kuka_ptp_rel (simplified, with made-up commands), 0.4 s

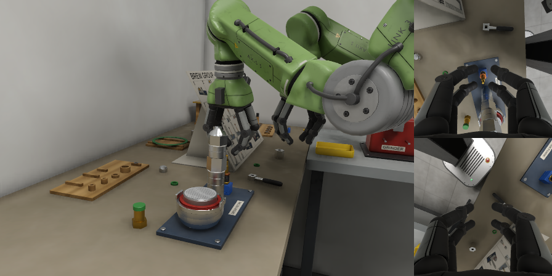R joints -36 -55 66 104 115 153 106, 261 -67 120, 0 0 -100, 71 71 0, 31, tips 18 -23 146, 18 24 147, -18 24 147, -18 -24 147. L joints -14 -38 57 99 125 153 138, 350 91 115, 2 -16 -99, -100 -7 -1, 22, tips 19 21 147, 18 -17 146, -18 -18 147, -18 18 147. Torso joints 794. Base. Camera -9 682 287, 57 -79 -22, -81 -59 3

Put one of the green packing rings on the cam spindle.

R: GRIP(31.3)
L: PTP_REL {A1 -0.05, A2 -0.26, A3 0.41, A4 0.00, A5 -0.36, A6 0.42, A7 -0.29}
L: GRIP(26.1)
L: SET_index({index_x 0.0, index_y -3.8, index_z 1.0})
L: SET_middle({middle_x 0.0, middle_y -2.9, middle_z 0.1})
L: SET_ring({ring_x 0.0, ring_y 1.9, ring_z 0.0})
